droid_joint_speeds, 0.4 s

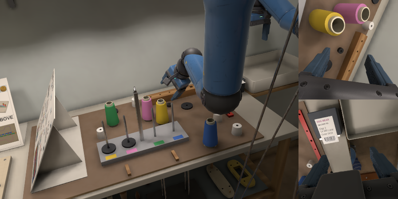R joints 4 26 88 0 -114 -4, 577 -251 272, 0 0 -100, 0 -100 0, 94. L joints -13 -2 95 -23 -63 -56, 538 194 146, 56 23 -79, 77 20 60, 78. Torso joints 845. Base. Camera -410 529 694, 84 -21 -51, -30 -95 -10

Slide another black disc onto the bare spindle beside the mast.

[0.00, 0.00, 0.00, 0.00, 0.00, 0.00, 0.00, -0.30, 0.30, -0.73, -0.33, 0.19, -1.04, 0.17, 0.000, 0.000, 0.000, 0.000]
